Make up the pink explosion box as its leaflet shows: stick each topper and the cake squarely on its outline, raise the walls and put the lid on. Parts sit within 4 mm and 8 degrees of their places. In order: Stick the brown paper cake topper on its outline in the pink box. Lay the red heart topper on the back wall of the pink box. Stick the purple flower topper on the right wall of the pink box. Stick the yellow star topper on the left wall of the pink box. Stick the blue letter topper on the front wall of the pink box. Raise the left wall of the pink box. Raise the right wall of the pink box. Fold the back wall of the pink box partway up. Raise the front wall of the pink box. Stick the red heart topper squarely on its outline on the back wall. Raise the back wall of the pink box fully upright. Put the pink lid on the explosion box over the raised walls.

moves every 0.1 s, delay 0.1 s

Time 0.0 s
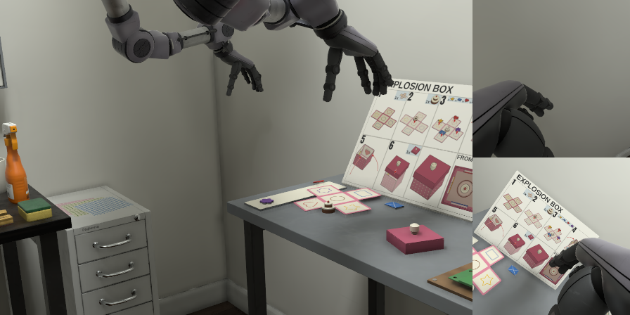C513 R554545564500600500585500553096t515488623i526605624m505606625r484606622l460602603e489492481 L503568765500600500415500447096t515512623i526395624m505394625r484394622l460398603e428521693

hold
B500503506
B499509521
B497517540
B496523553
B495524555
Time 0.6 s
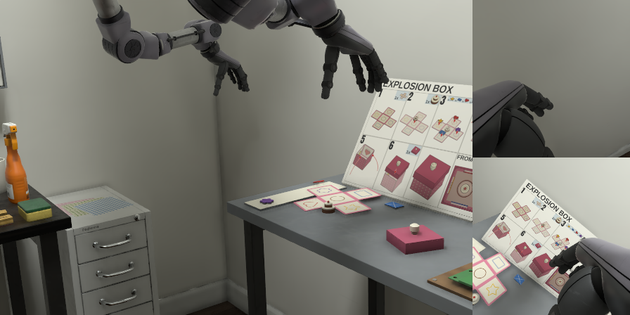C513 R553545577500600500581500559096t515488623i526605624m505606625r484606622l460602603e493492487 L488568773500600500419500441096t515512623i526395624m505394625r484394622l460398603e421521695

B497520543
B498511525
hold
hold
hold
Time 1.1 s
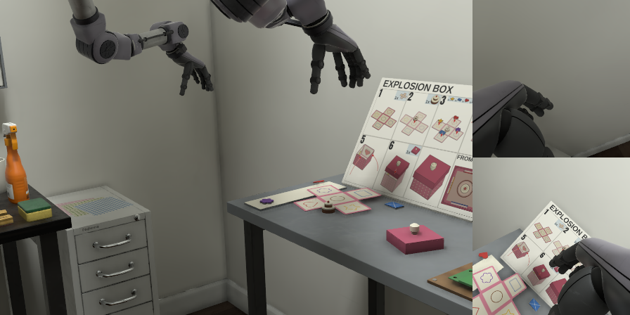C513 R549545595500600500574500568096t515488623i526605624m505606625r484606622l460602603e501492502 L463568783500600500426500432096t515512623i526395624m505394625r484394622l460398603e402521699

hold
hold
hold
R500501500 L500501500
R500505500e500505500 L500505500e500505500
R500512500e501511500 L500512500e500513500
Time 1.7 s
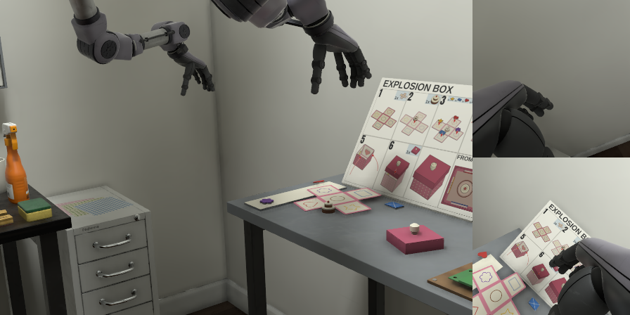C513 R550545594500600500574500567096t515488623i526605624m505606625r484606622l460602603e501492501 L464568782500600500426500433096t515512623i526395624m505394625r484394622l460398603e403521698

R500520500e498522501 L500520500e500520500
R500526500e490535505 L500526500e501522500
R500528501e487539506 L500528500e501522499
R500523500e495529503 L500523500e500522500
R500521500e500522500 L500520500e500521500
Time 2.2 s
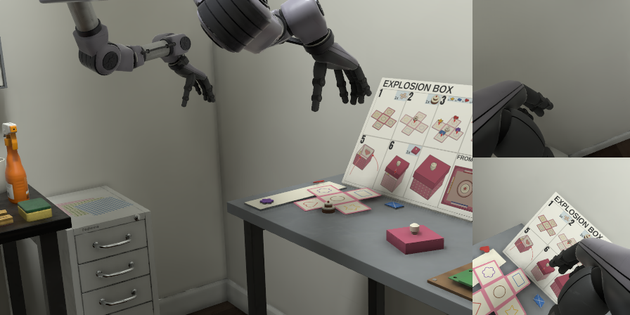C513 R549556595500600500574500567096t515488623i526605624m505606625r484606622l460602603e498505503 L464579782500600500426500433096t515512623i526395624m505394625r484394622l460398603e403530698

R500520500e502520499 L500520500e499522500
R500521500e500521500 L500522500e500522500
R500521500e501520500 L500521500e500521500
R500517500e509510495 L500517500e499521501
R500508500e515497493 L500508500e498515501
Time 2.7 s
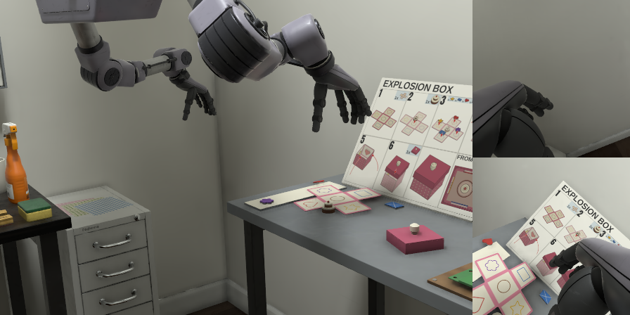C513 R550567594500600500574500567096t515488623i526605624m505606625r484606622l460602603e497516503 L464590782500600500426500433096t515512623i526395624m505394625r484394622l460398603e403541698

hold
R500500500
hold
hold
hold
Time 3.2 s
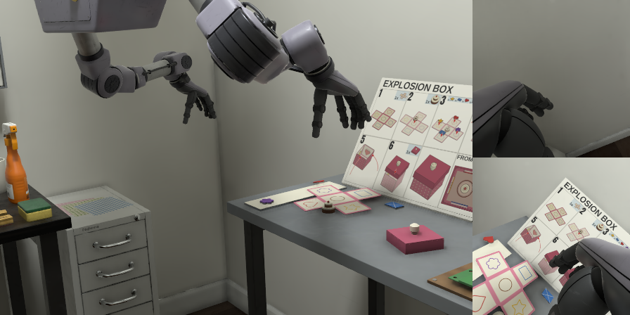C513 R549569595500600500574500567096t515488623i526605624m505606625r484606622l460602603e501515501 L464592782500600500426500433096t515512623i526395624m505394625r484394622l460398603e403545698

Rm500496500
Rm500476497r501484501l501495502
Rm500449480r504456492l506472506
Ri500499500m500445456r505439465l512443490
Rm500466457r503453448l511443461
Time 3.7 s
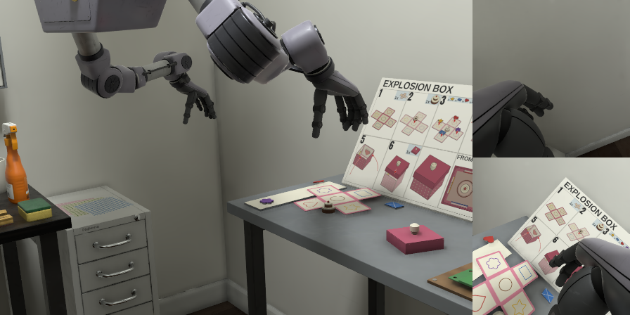C513 R549569594500600500574500567083t515488623i526605624m505566614r487573619l464583609e501516501 L464592782500600500426500433096t515512623i526395624m505394625r484394622l460398603e403545698

Rm500488474r501479458l506468454
Ri500501500m500497492l501493470
Rm500499495r500499493l500501488
Rt500501500i499495501r500501496
R500503500500498500500t500504501i499491501r500501497l500500497
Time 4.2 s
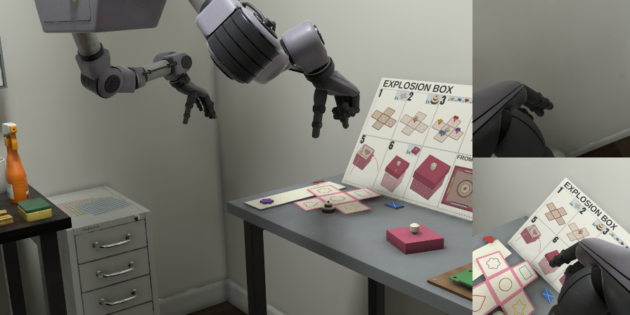C513 R549569594500600500574500567072t515488623i526605625m505543576r489539568l473537561e501516501 L464592782500600500426500433096t515512623i526395624m505394625r484394622l460398603e403545698

R500506500500495500500t500507501i499489500
R499511501500494500500t500509501i499490500
R499515501500494500500t500511500i499490495 L500500500
R498517502500494500500t500511497i499490491
R499517501500495500500t500511492i499490487
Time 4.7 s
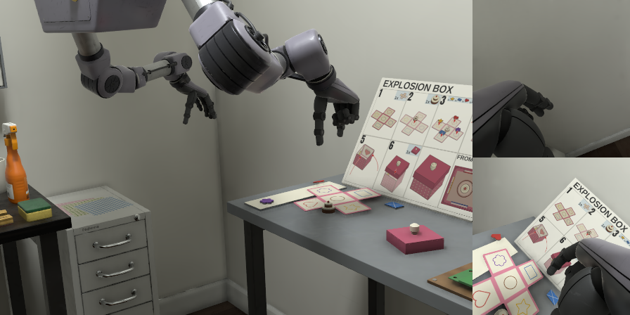C513 R549574595500600500568500573050t515500624i524586623m505543575r489540566l473537560e497520503 L464592782500600500426500433096t515512623i526395624m505394625r484394622l460398603e403545698

R499517501500496500500t500510488i500496493
R498518502500496500500t500509487i500496493
R498518502500496500500t500504493
R499518501500496500500t500502499i500499499
R499517501500497500500t500505500i499494498m500500498r500500498l500500499
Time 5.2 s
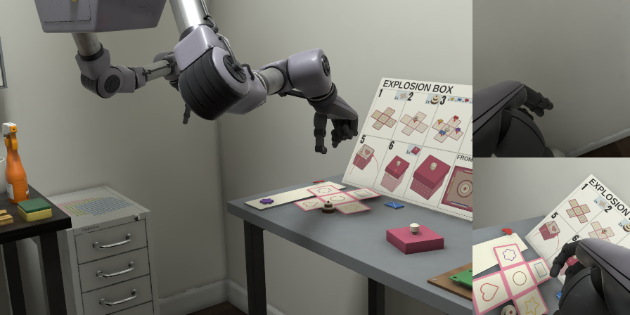C513 R548583596500600500562500578031t515514610i524577610m505543575r489540566l473537560e488531508 L464592782500600500426500433096t515512623i526395624m505394625r484394622l460398603e403545698

R499517501500497500500t500501500i500499500m500500499r500500499l500501500
R499517501500497500500t500504499i500496499m500500499r500500499l500500499
R499517501500496500500t500499498i500503500m500500501r500500501l500500501
R499517501500496500500i500502500
R498517501500496500500
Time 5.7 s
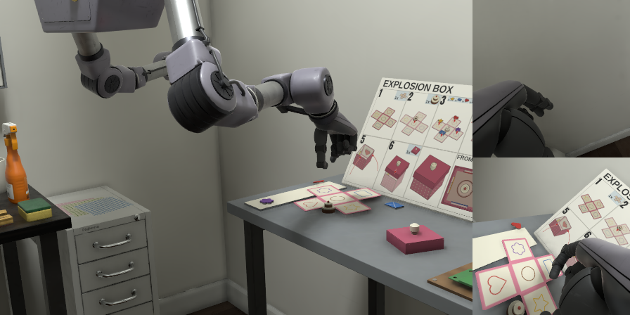C513 R548592596500600500557500582027t516517609i524575609m505543574r489540565l473537559e483537514 L464592782500600500426500433096t515512623i526395624m505394625r484394622l460398603e403545698

R499517501500496500500
R499518501500496500500
R499517501500496500500
R498517501500495500500
R499515501500495500500
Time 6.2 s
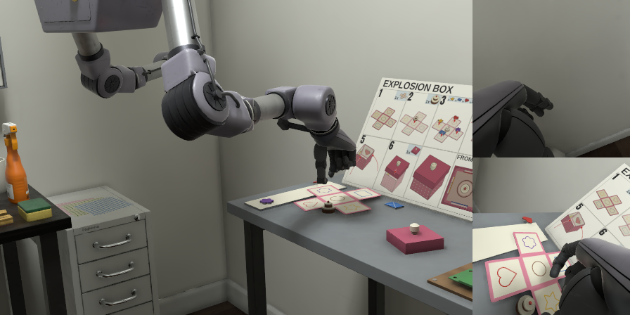C513 R547601597500600500551500586029t515516608i524577610m505543574r489540566l473538560e479541518 L464592782500600500426500433096t515512623i526395624m505394625r484394622l460398603e403545698

R500512501500495499500
R500507500
R500503500500499500500
hold
R500500500
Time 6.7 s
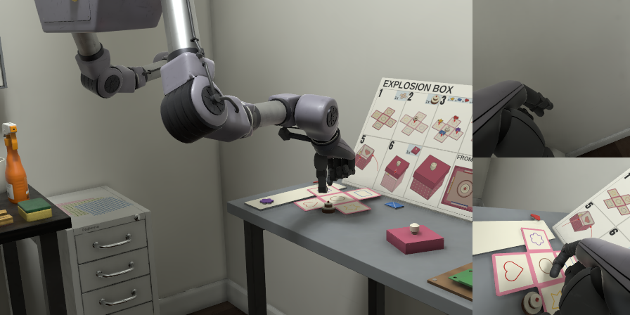C513 R547605597500600500546500589029t515516608i524577610m505543574r489540566l473538560e479543520 L464592782500600500426500433096t515512623i526395624m505394625r484394622l460398603e403545698

hold
R500509500
R500521502
R500526503501500500500
R500524502
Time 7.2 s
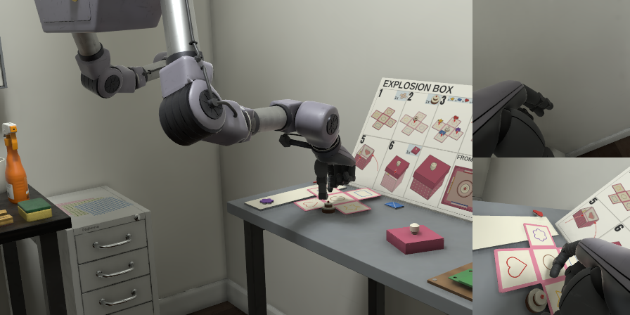C513 R547611597500600500546500589029t515516608i524577610m505543574r489540566l473538560e477545523 L464592782500600500426500433096t515512623i526395624m505394625r484394622l460398603e403545698

R500518500
R500513500
R500508500
hold
R500500500
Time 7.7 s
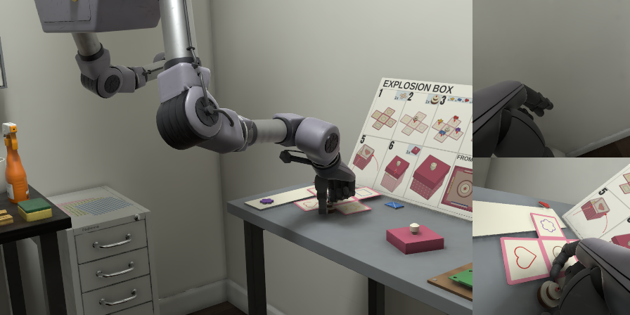C513 R547618598500600501546499589029t515516608i524577609m505543574r489540566l473538560e476548528 L464592782500600500426500433096t515512623i526395624m505394625r484394622l460398603e403545698

hold
hold
R500502500
R500503500
R500503500
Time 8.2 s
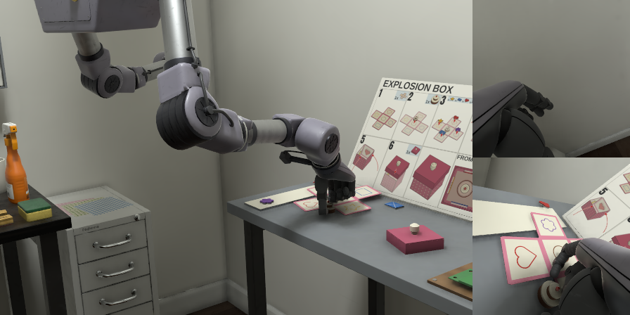C513 R547618598500600500546499589029t515516608i524577609m505543574r489540566l473538560e475548528 L464592782500600500426500433096t515512623i526395624m505394625r484394622l460398603e403545698

hold
hold
R500503500
R500504500i500501501
R500504499
R499504499
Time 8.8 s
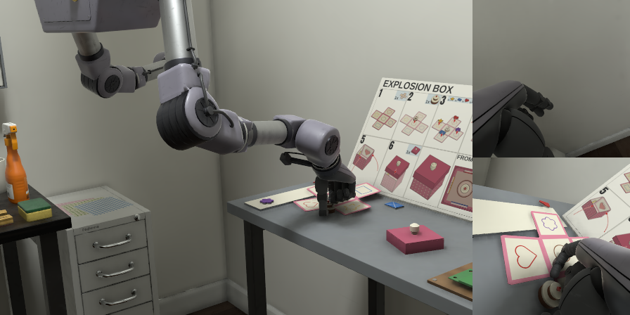C513 R547619598500600501545499589029t515516608i524576609m505543574r489540566l473538560e475548529 L464592782500600500426500433096t515512623i526395624m505394625r484394622l460398603e403545698

Ri500502502
hold
Rt500501500i500500501
R501502500t500504500i500496501
R502500501
R502500501t500506500i500496501
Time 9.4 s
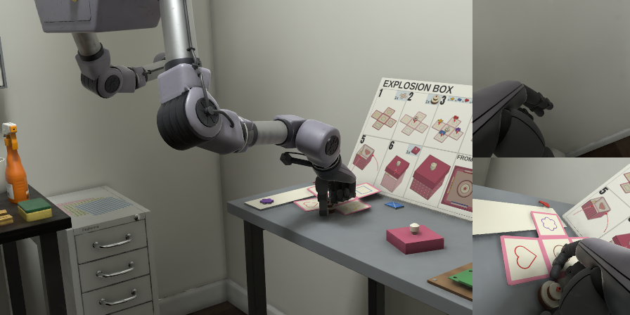C513 R547619598500600501545499589026t516518608i523574609m505543574r489540566l473538560e476548529 L464592782500600500426500433096t515512623i526395624m505394625r484394622l460398603e403545698

Ri500496501
Ri500495500
Rt500498500
Ri500495500
Rt500497500i500495500
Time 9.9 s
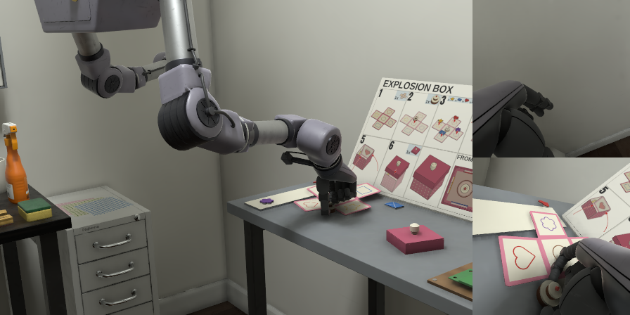C513 R548619598500600501546499589019t516522608i523567609m505543574r489540566l473538560e476549529 L464592782500600500426500433096t515512623i526395624m505394625r484394622l460398603e403545698

hold
Ri500495500
Ri500495500
R500499500t500502500i500500499
R500496500t500505500i500499499m500500499r500500499l500500499
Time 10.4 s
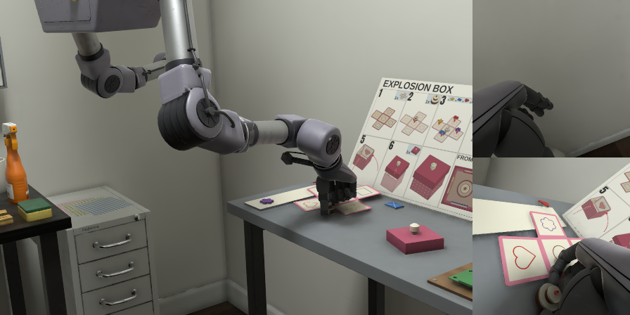C513 R548619598500600501546499589018t515519608i522561610m505543574r489540566l473538560e476549529 L464592782500600500426500433096t515512623i526395624m505394625r484394622l460398603e403545698

R500490501t500506499i500498498m500500497r500500497l500500497
R503476506i500496499
R507465514i500494498m500500497r500500497l500500497
R513470527t501503499m500500497r500500497l500500498
R517486537m500500497l500500498
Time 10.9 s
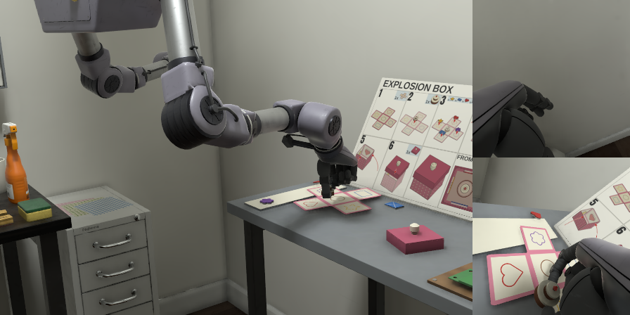C513 R550608602500600500546499589014t515524608i522562609m505543571r489540562l473538556e478548528 L464592782500600500426500433096t515512623i526395624m505394625r484394622l460398603e403545698

R516502536m500500497r500500497l500500498
R512510526m500500497l500500498
R506510514
Rm500501497r500501498l500501499
hold
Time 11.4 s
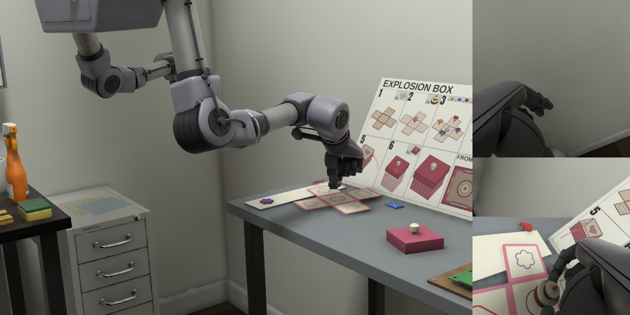C513 R555610616500600500546500589014t516524609i522562610m505544566r489540559l473538554e481555546 L464592782500600500426500433096t515512623i526395624m505394625r484394622l460398603e403545698

hold
Rr500501499l500501499
R501501500
R503507500
R506514501
R505517501
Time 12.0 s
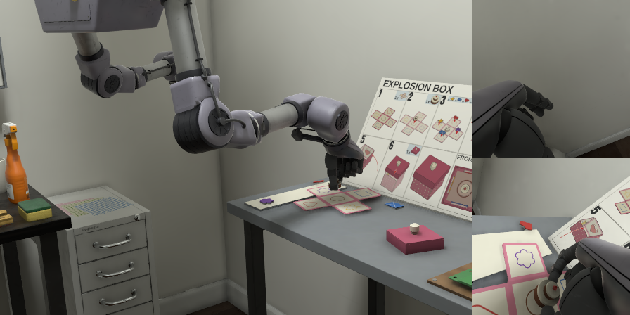C513 R556611616500600500546500589014t516524609i522562610m505545564r488542557l472539552e481555546 L464592782500600500426500433096t515512623i526395624m505394625r484394622l460398603e403545698

R502515501499500500500
R500512500
R500508500500500500500
R501504500
hold
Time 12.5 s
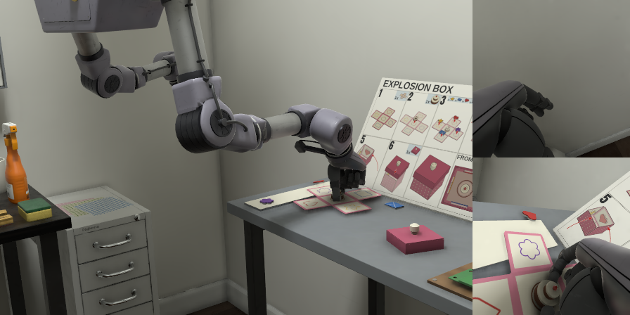C513 R557617616500600500545500589014t516524609i522562610m505545564r488542557l472539552e482556549 L464592782500600500426500433096t515512623i526395624m505394625r484394622l460398603e403545698

hold
hold
Rt500501499i500497499
Rt500499500i500499500
Ri500501500
Rt500499500
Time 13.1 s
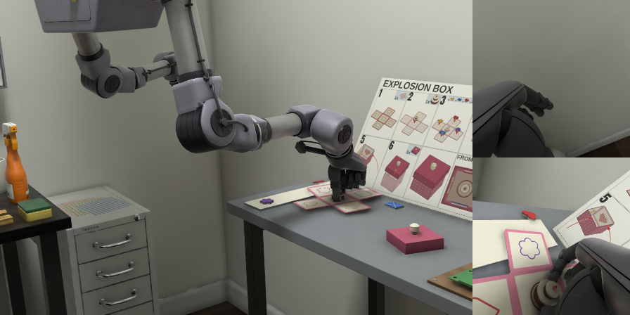C513 R557618616500600500545500589015t516524608i522563610m505545564r488542557l472539552e482556549 L464592782500600500426500433096t515512623i526395624m505394625r484394622l460398603e403545698

Rt500499500i500501500
Rt500498500i500501500
Rt500494501i501506500m500500501
Rt500493500i501510500m500499505r500499504l500499503
Ri501511500m500500506r500498506l500499505
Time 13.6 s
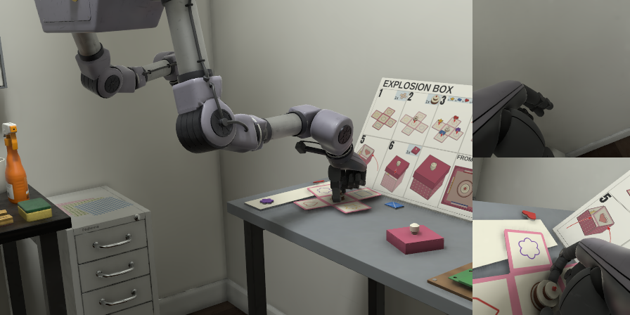C513 R557618616500600500545500589021t516520608i523566609m505544565r488542557l472539552e482556549 L464592782500600500426500433096t515512623i526395624m505394625r484394622l460398603e403545698

Ri501508500m500500506r500498506l500499505
Rt499501501i500503501m500500506r500499506l500499505
R500499500t500503500i500498500
R498498500t500510499i499491498m500499500r500501500l500500499
R496498499t501516496i499485495m500500497r500500497
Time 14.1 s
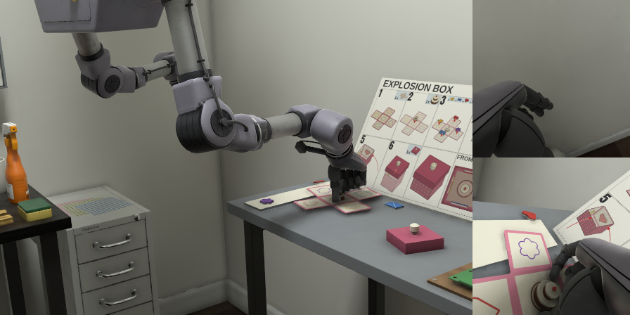C513 R557617616500600500545500589026t516518608i523573609m505544574r489540566l473537560e482556549 L464592782500600500426500433096t515512623i526395624m505394625r484394622l460398603e403545698

R495498499t501516496i499485495r500500497
Rt500496501i501506503m500500502r500500502l500500502
Rt500493501i501508503
Rt500492502i501509503
Rt500496501i500503501
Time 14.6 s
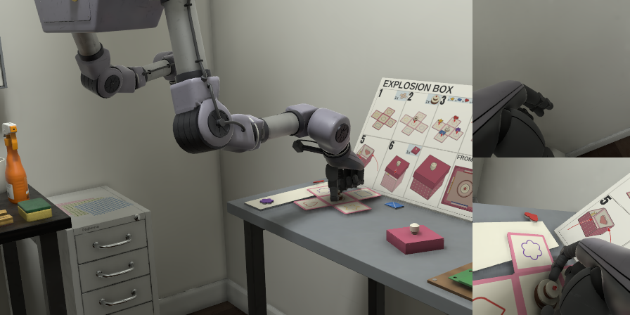C513 R556617616500600500545500589021t516522608i523572610m505543574r489540566l473538559e480556549 L464592782500600500426500433096t515512623i526395624m505394625r484394622l460398603e403545698

R499499500t500503500i499495499
R498498501t500506499
R497499501i499494500
Rt500503500i500495500
Ri499495500
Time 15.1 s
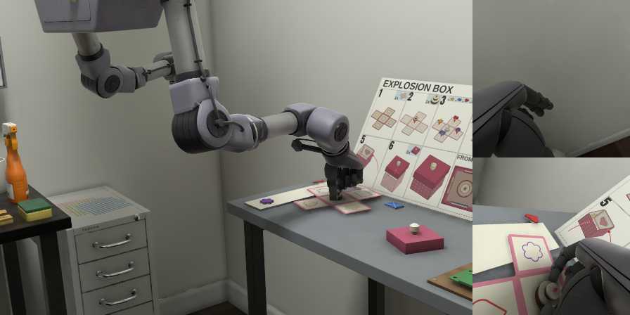C513 R555616616500600500545500589016t515525608i523568610m505543574r489540566l473538560e480556549 L464592782500600500426500433096t515512623i526395624m505394625r484394622l460398603e403545698

Rt500497500i500499499
R500499500t501500499i500497498m500500498r500500498l500500498
R500498500t501502499m500500497r500500497
R501497499t501504499i500496499m500500497l500500497
R502497499t500504499m500500497r500500497
